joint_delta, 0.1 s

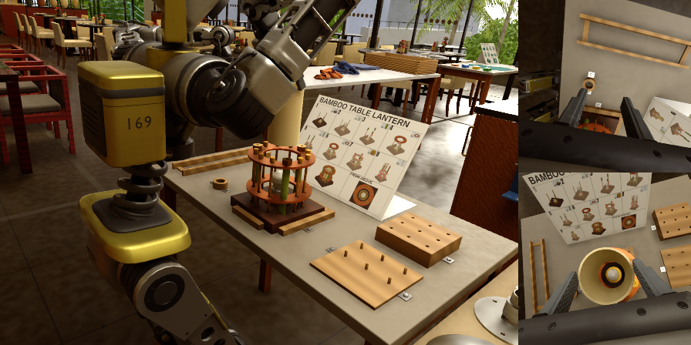R joints 142 13 -102 116 -75 74 -82, 361 13 1129, 53 1 -85, 2 -100 0, 82. L joints 109 75 -98 124 -80 95 -40, 346 300 1002, 1 0 -100, 100 1 1, 51. Torso joints 395. Base. Camera -325 -745 1297, 58 72 -38, 79 -61 7

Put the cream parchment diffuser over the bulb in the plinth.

R478492479529464474540499 B500500500
